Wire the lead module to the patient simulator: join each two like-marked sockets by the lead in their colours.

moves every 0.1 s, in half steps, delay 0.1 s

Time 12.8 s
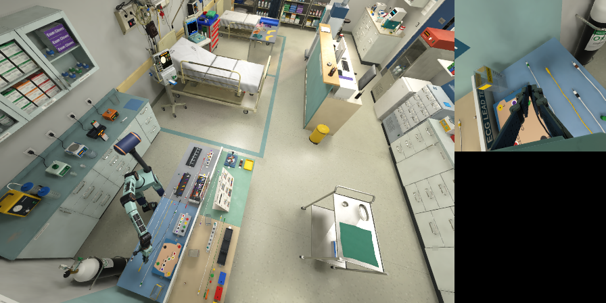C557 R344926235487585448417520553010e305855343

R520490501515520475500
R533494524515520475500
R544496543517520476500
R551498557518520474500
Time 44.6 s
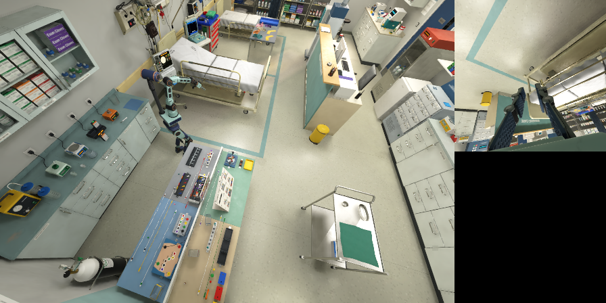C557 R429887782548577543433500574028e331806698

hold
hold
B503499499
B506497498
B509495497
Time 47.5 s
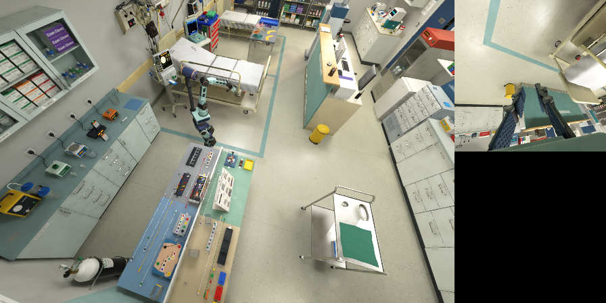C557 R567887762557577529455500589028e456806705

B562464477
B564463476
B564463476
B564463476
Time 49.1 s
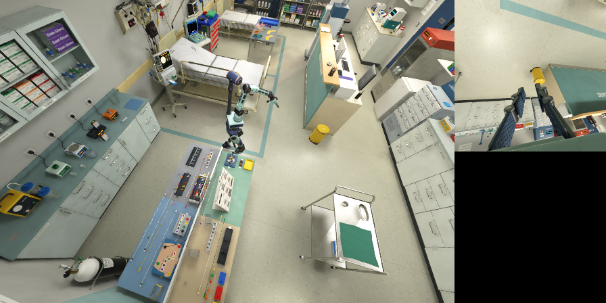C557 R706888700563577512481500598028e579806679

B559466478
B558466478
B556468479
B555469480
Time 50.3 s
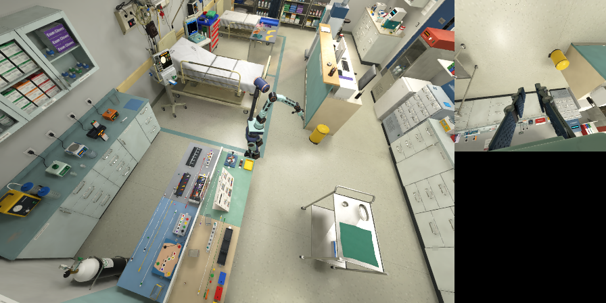C557 R783887641564577501499500600028e654806643

B535480487
B532481488
B530483489
B528485490
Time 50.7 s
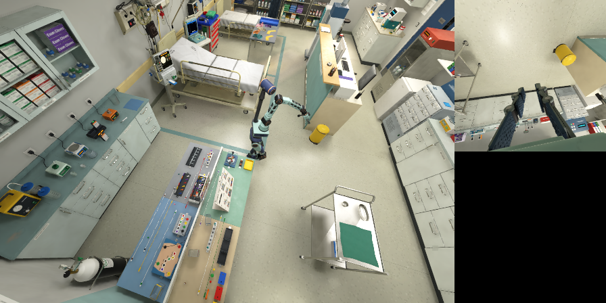C557 R800887625564577498504500600028e673806631

B525487491
B521488492
B519489493
B516491494
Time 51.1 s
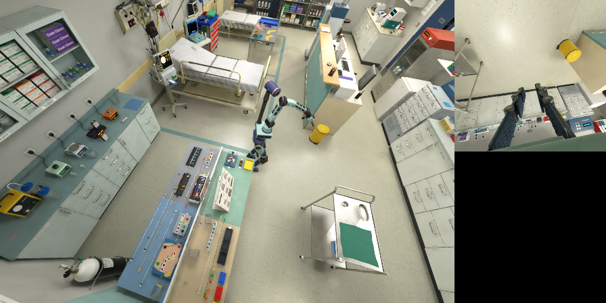C557 R810887615564577496506500600028e683806625

B513493495
B510495496
B507496498
B504498499
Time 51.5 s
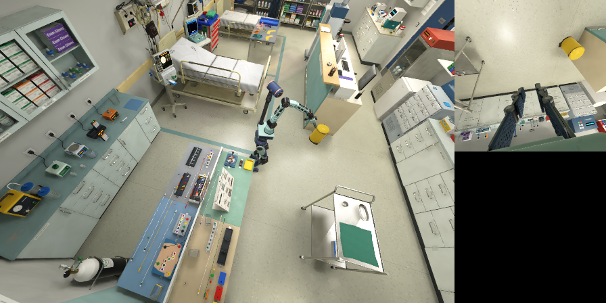C557 R815887609564577495508500600028e687806622

hold
hold
hold
B502499498
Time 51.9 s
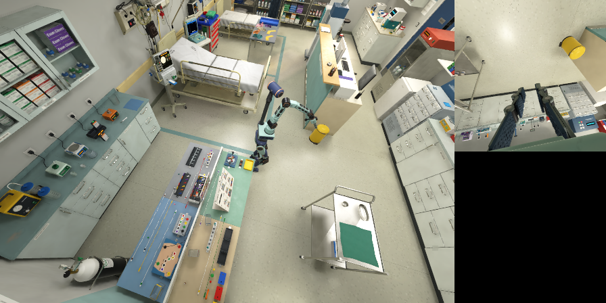C557 R815887609564577495508500600028e688806622

B505499494
B509498490
B513497485
B517496480
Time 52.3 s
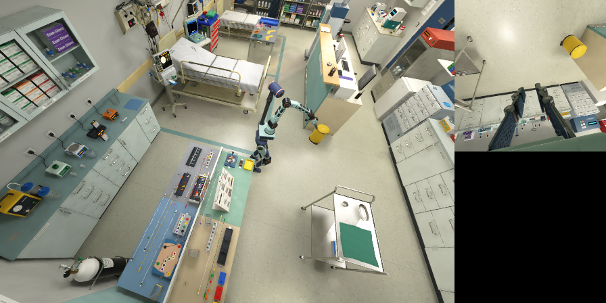C557 R817887606564577494510500600028e689806621

B521495475
B524494471
B528493467
B532492462
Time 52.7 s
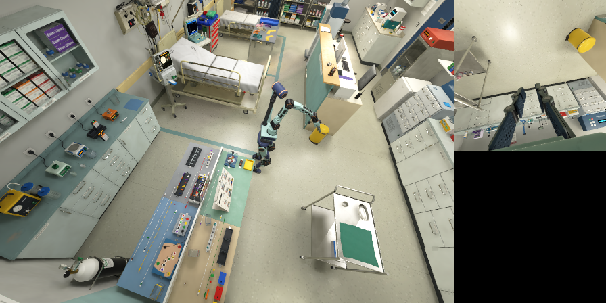C557 R824887592563577489517500599028e698806616

B535491458
B538490454
B542489450
B545488446
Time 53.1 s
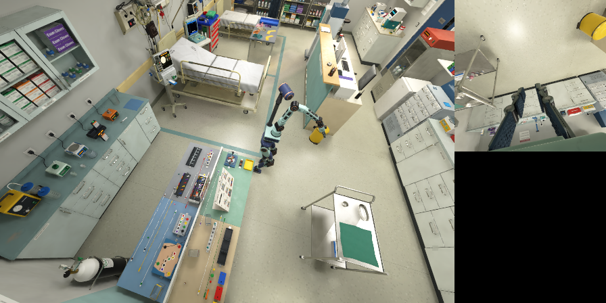C557 R834887566562577481529500596028e712806606

B547487443
B550487440
B553486435
B555484433
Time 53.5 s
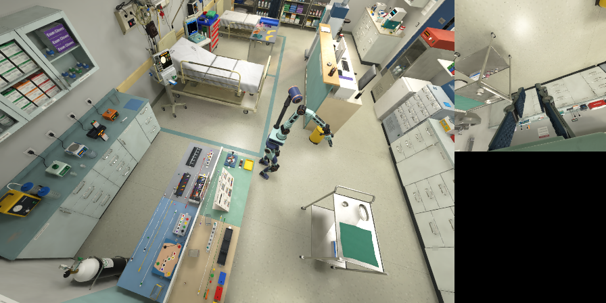C557 R842887530557576471545500589028e729806590

B558483430
B561483427
B563482424
B563481423
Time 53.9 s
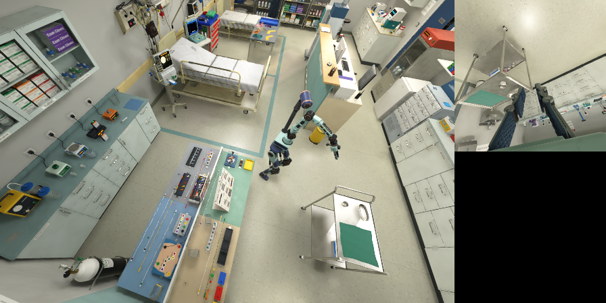C557 R843887484550577459563500577028e745806567

B566481420
B567480418
B567480418
B568480418
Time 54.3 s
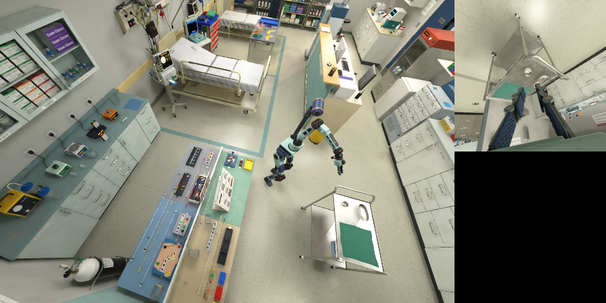C557 R832887432538577449580500560028e758806537

B570479415
B570479415
B571479414
B571479414
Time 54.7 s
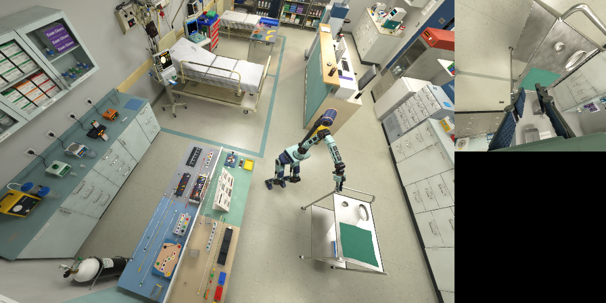C557 R808887383524577440593500537028e762806503

B570479414
B570479415
B570479415
B568480417
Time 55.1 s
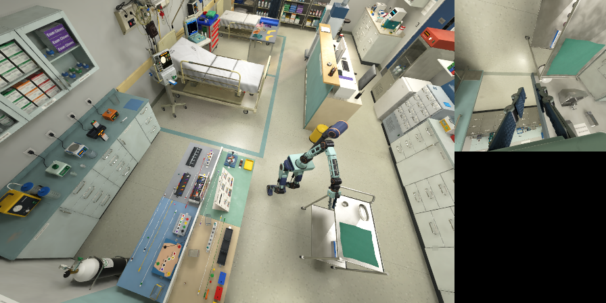C557 R765887336506577436600500508028e756806460

B569480416
B566481420
B565481421
B564481423
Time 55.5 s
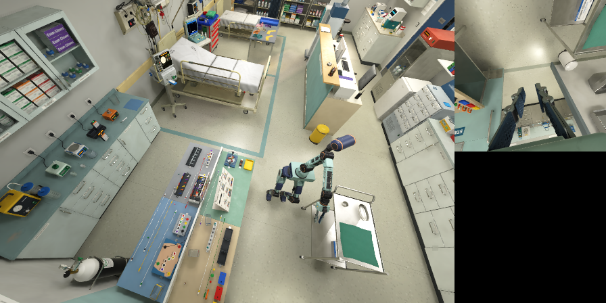C557 R725887310491577436599500486028e745806437

B562482425
B561483426
B559483428
B555484433
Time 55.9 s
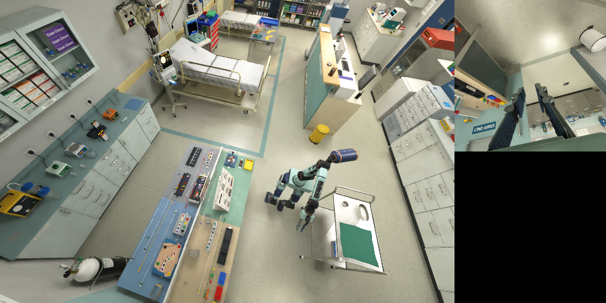C557 R672887292475577441592500461028e722806407

B553485436
B551486438
B548487442
B546488445
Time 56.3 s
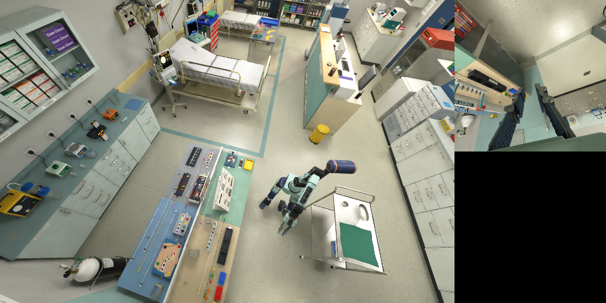C557 R635888288465577446584500446028e707806395

B542489450
B539490453
B535491457
B532492462
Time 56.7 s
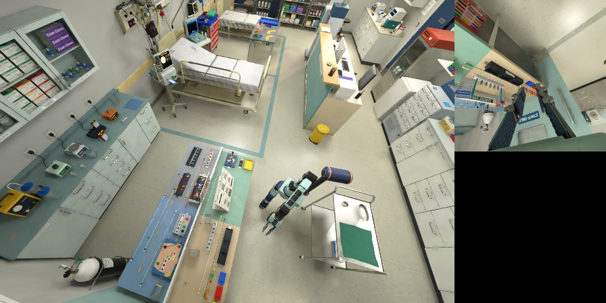C557 R597887291456577453573500432028e685806382

B528493466
B525494470
B521495475
B518496479
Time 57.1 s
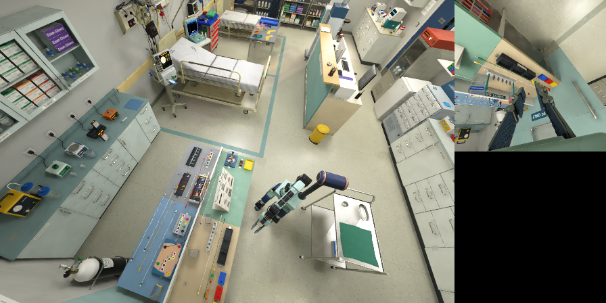C557 R576887295452577457566500425028e674806377

B513497484
B509498489
B506499493
hold
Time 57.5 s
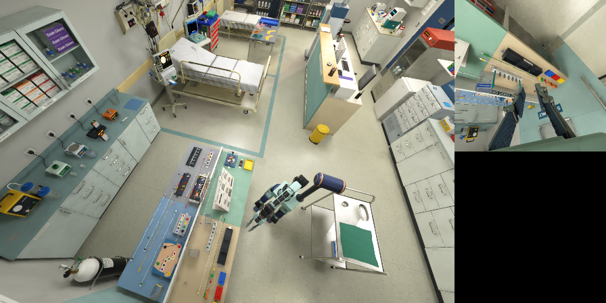C557 R567887298450577460563500422028e669806376

hold
hold
hold
hold
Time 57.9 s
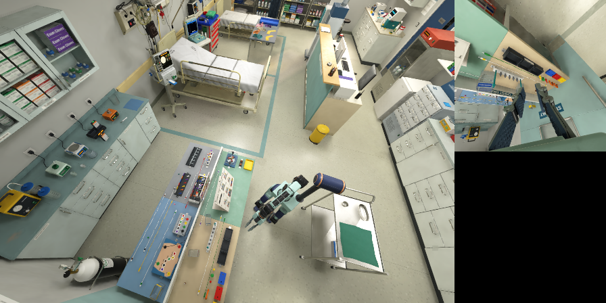C557 R567887298450577460562500422028e669806376

hold
B501501499
B502504497
B503506494
B504508492
